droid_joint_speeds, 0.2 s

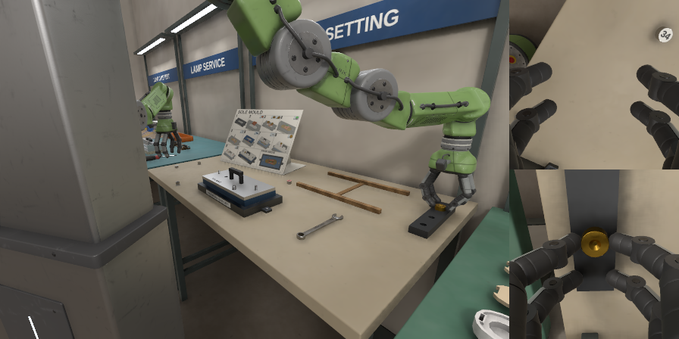R joints 54 35 21 35 144 110 36, 409 -653 34, 0 0 -100, 58 82 0, 21, tips 19 -17 147, 18 20 147, -18 18 146, -18 -19 146. L joints 16 26 19 64 125 142 -70, 583 337 101, 0 0 -100, 100 2 0, 70, tips 18 43 147, 18 -43 147, -18 -43 147, -18 43 147. Torso joints 760. Base. Camera -314 -347 325, 91 29 -29, 29 -96 -3

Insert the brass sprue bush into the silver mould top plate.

[0.00, 0.00, 0.00, 0.00, 0.00, 0.00, 0.00, 0.82, 0.000, -0.021, 0.000, 0.000, 0.020, 0.001, 0.000, -0.012, 0.000, 0.000, 0.012, 0.000, 0.00, 0.00, 0.00, 0.00, 0.00, 0.00, 0.00, 0.44, 0.000, 0.000, 0.000, 0.000, 0.000, 0.000, 0.000, 0.000, 0.000, 0.000, 0.000, 0.000, 0.000, 0.000, 0.000, 0.00]
